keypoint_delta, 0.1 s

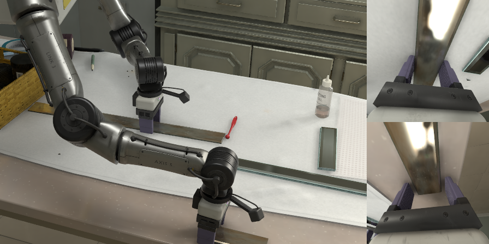R 85 937 1071, -6 100 2, -33 0 -94, 71. L -76 934 1527, 1 100 0, -27 0 -96, 56. Camera 950, 1 52 85, 100 -2 0

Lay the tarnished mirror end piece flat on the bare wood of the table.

R498485501503500500503500500 L500500500503500509498500490
